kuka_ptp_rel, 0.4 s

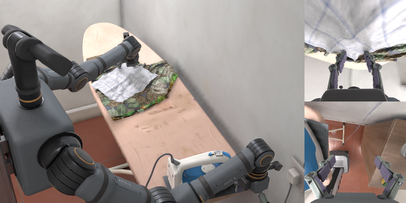R joints 43 14 69 11 -112 -6, 598 -327 68, 0 0 -100, 0 -100 0, 106. L joints 49 26 37 -13 -68 -121, 631 601 22, 17 56 -81, -96 29 0, 53. Torso joints 722. Camera -171 -1077 1342, 37 67 -64, 87 -49 0

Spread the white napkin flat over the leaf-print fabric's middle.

R: PTP_REL {A1 -0.08, A2 0.04, A3 0.15, A4 0.06, A5 -0.05, A6 0.02}
L: PTP_REL {A1 -1.78, A2 0.92, A3 5.71, A4 1.82, A5 -3.60, A6 -0.30}
L: GRIP(53.7)
